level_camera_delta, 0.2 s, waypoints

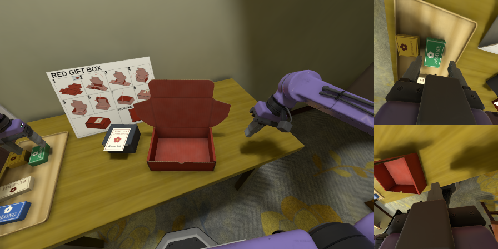R 229 423 337, -34 94 -1, 94 34 -1, 0. L -619 493 320, 1 100 2, 91 -1 42, 68. Base. Camera 569, 0 75 66, 100 0 0

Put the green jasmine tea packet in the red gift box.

R499500501500500500501 L495525505500501500500 B500500500
